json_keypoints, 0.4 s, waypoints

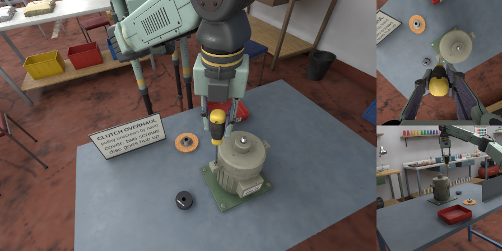R 830 1 331, 0 0 -100, 51 86 0, 31. Base. Camera 1074 -124 628, -66 16 -74, 32 95 -8
{"arm": {"points": [829.6, 1.0, 450.5, 816.8, -20.8, 330.5, 842.6, 23.0, 330.6]}, "base": [0.0, 0.0, 0.000]}

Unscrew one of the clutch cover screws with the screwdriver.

{"arm": {"points": [826.9, 1.0, 451.3, 806.2, -1.8, 331.3, 847.5, 3.1, 331.3]}}
